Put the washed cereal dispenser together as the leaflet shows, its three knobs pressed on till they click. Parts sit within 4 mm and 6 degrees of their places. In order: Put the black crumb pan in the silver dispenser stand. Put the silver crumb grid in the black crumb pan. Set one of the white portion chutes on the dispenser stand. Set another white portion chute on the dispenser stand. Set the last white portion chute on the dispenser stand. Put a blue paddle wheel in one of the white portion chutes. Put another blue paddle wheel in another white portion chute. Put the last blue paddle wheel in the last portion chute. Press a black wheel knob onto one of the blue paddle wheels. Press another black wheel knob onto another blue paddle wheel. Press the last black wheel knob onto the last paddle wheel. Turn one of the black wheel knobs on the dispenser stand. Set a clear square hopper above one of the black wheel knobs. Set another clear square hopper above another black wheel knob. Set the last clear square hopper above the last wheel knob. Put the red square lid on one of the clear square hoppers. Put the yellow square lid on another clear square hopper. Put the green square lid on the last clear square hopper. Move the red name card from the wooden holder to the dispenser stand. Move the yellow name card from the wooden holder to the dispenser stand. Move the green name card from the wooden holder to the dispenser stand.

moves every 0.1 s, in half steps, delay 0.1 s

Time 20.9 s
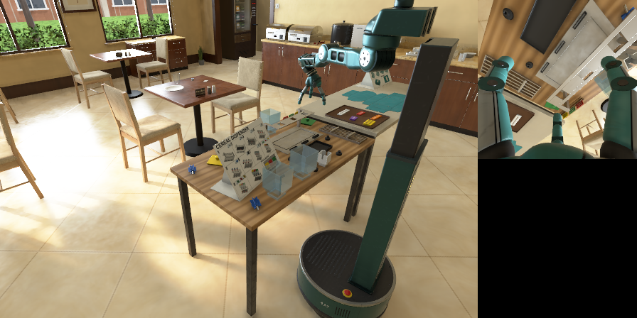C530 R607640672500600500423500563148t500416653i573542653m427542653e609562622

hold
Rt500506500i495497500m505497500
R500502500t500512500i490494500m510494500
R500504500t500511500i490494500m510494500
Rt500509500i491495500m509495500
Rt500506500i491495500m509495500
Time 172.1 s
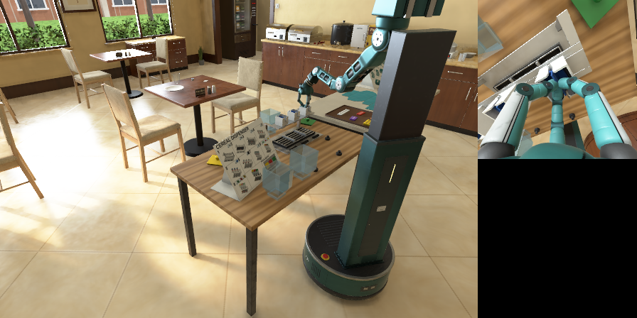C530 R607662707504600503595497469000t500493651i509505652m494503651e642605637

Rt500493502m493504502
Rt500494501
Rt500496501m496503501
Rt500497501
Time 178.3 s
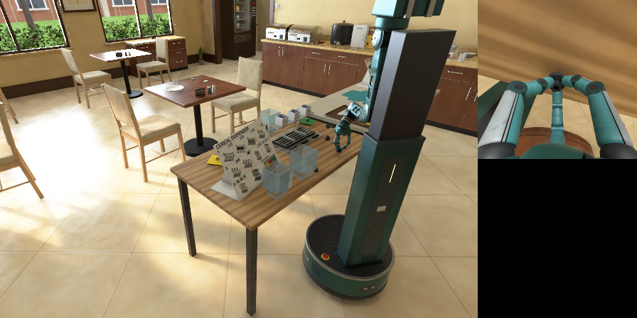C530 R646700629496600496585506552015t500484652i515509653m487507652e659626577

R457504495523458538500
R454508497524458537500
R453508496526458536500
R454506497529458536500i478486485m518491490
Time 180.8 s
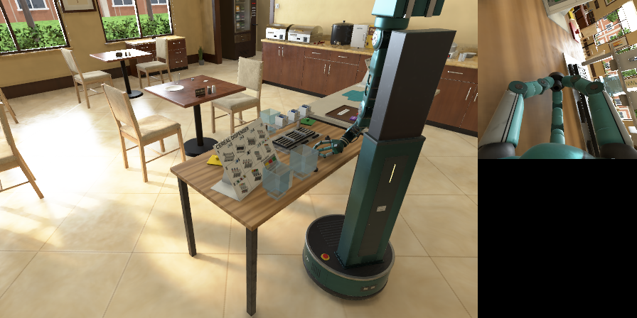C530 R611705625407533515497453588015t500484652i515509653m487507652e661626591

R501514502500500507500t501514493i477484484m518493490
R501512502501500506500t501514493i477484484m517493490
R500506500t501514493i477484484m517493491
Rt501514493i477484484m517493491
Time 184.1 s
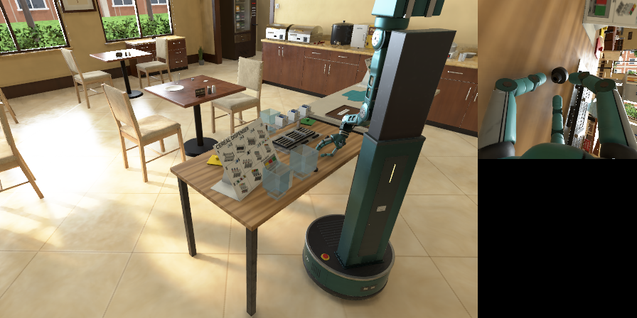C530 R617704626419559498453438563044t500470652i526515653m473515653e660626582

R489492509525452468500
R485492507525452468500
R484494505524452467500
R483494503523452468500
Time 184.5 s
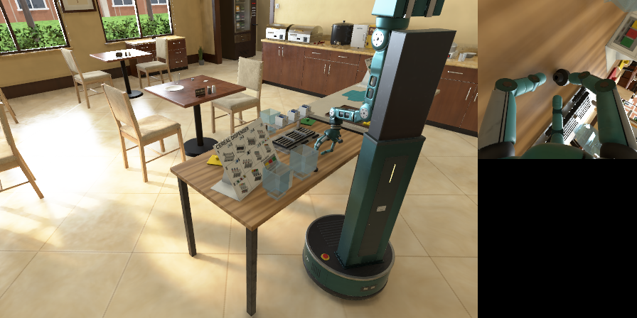C530 R615703627440579485421446528044t500470652i526515653m474515653e660626584

R484492500522452470500
R484492500524452469500
R485494498523450468500
R484496496520450467500
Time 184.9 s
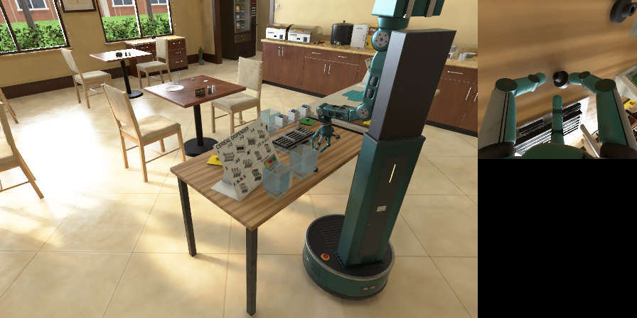C530 R612702628468593484407466488044t500470652i526515653m474515653e657626588

R484496493517450466500
R484496493514450466500
R484496493511450468500
R485498495506450468500
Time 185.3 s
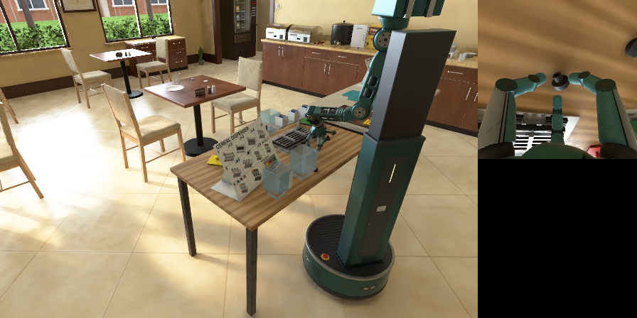C530 R610701627499600490414494449044t500470652i526515653m474515653e650625591

R489498493502452468500
R491498496500464477500
R495500499499478487500
R499500498499490494500
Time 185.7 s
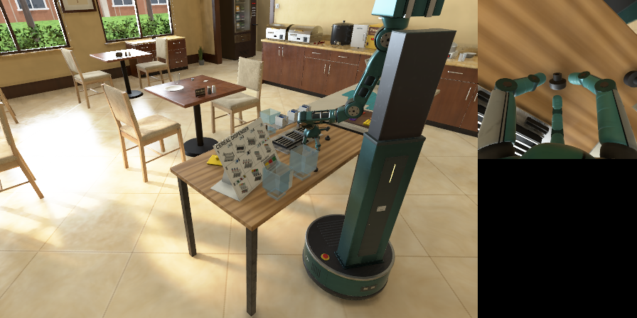C530 R608700626524597497437513423044t500470652i526515653m474515653e641624592

R500500500499496498500
hold
hold
hold
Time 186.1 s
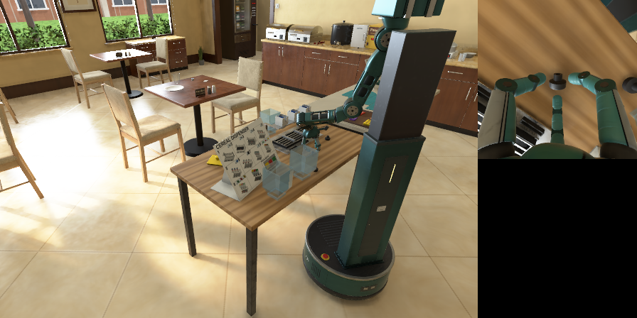C530 R608700626527596498442514420044t500470652i526515653m474515653e640623592

R500508500497506499500t500504500i496497500m505497500
R500514500497508499500
R500522500t500504500i496497500m505497500
R497528499500502500500t500504500i495497500m505497500
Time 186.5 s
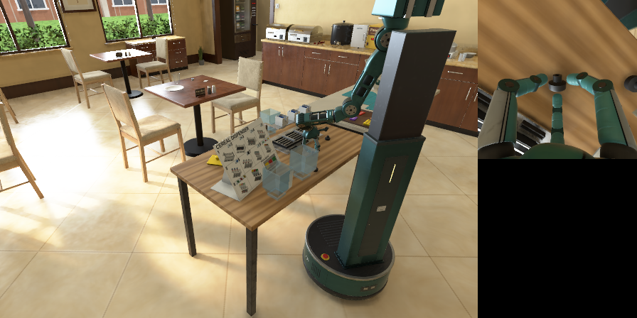C530 R608703626527596496439513422036t500473652i523513653m478513653e638623593

R499524498t500504500m505497500
R500518500t500504500i495497500m505497500
Rt500504501i495497500m505497500
R500502500t500504501i495497500m505497500
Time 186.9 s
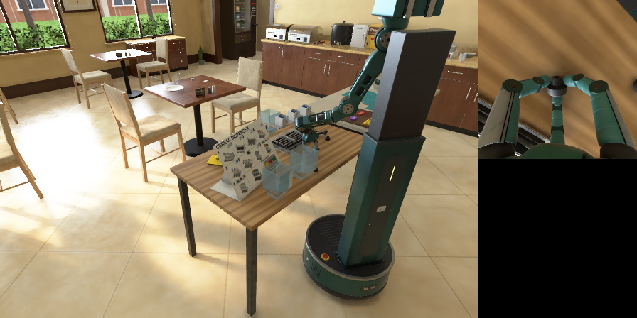C530 R608708626527596495439513422025t500478652i518510653m483510653e635622594

Rt500505500i498499500m501499500
Rt500505498i494496497m507496497
Rt500514493i482490489m518489489
Rt500521488i473484481m529484480
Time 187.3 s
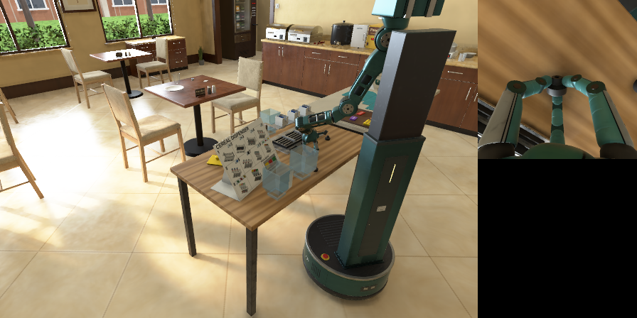C530 R608708626527596495439513422020t500481653i515509653m484509653e635622594

Rt500517490i478487485m525486483
Rt500515492i480489488m523487485
R500498500i480489488
R500484500
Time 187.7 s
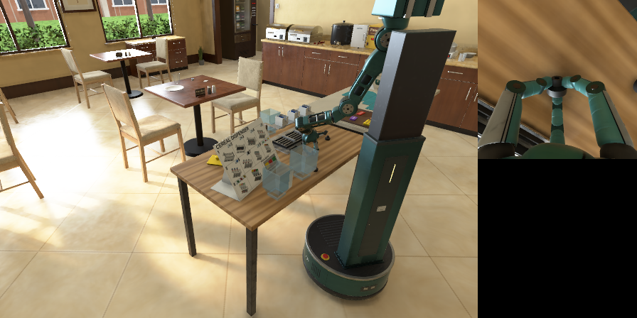C530 R608708626527596495439513422017t500482651i514508652m485508653e635622594

R500470500500502500500
R498464504502510503500
R495466508505522509500
R496478512510540513500
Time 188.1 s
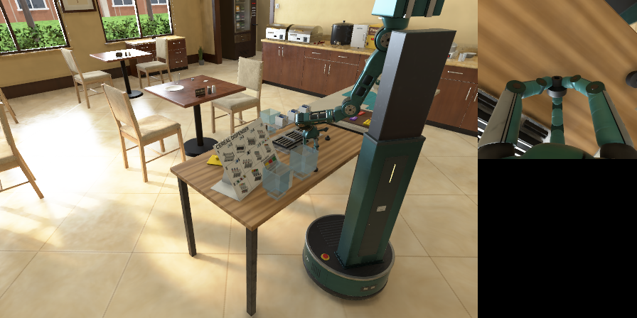C530 R607701626525597495434513426017t500482651i514508652m485508653e638623593

R493492516515552517500
R491500520513558518500
R494504520510560517500
R495506522510560517500i480490488m523487485
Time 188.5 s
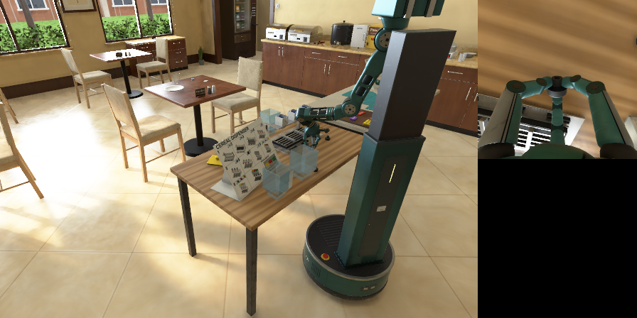C530 R605700630510599498409509459017t500482651i514508652m485508653e639623595

R496508524510560517500t500517491i477488485m526485482
R497510525508560516500t500516492i478489487m525486483
R499510526508560516500t500517492i477488486m526485482
R499508529508560516500t500519490i474487483m529484479
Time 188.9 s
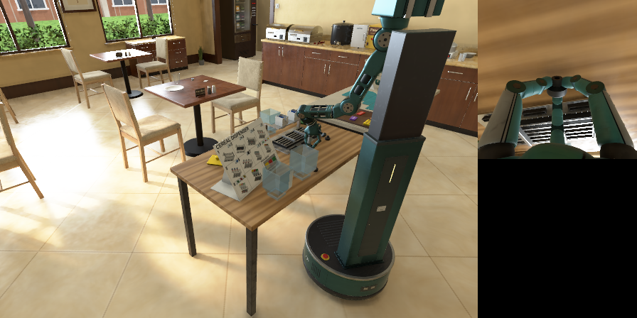C530 R604702635498600503400498504017t500483651i514508652m485508653e639622598

R500506531507560515500t500518491i476488485m527485481
R502504531507562515500t500519489i474487483m529484479
R503504533507562515500t500522488i472486480m531483476
R506500534506560513500i472486481
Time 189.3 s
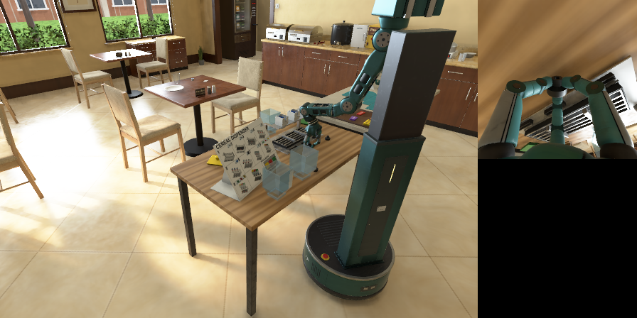C530 R604703642489599512414485549017t500483651i514508651m486508652e641622602

R507494535506560513500t500521488i472486480
R507490535506562513500t500519490i474488483m529484479
R510486536504562511500t500521488i472486481m531483476
R510480536504562511500i472486481
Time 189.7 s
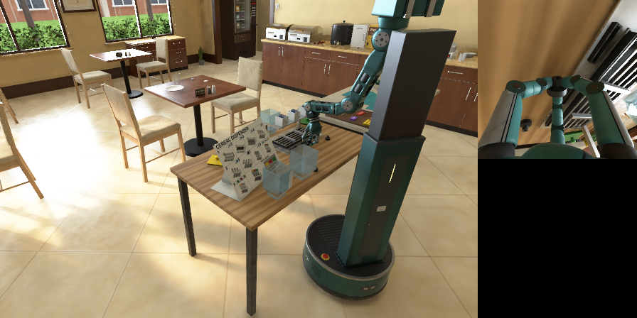C530 R606702650488597521447475581017t500483651i514508651m486508652e643622604

R511474533506562510500i472486481
R511466531504562511500i472487481
R510460529502562511500i472487481
R508456528500562512500i472487481m531483476
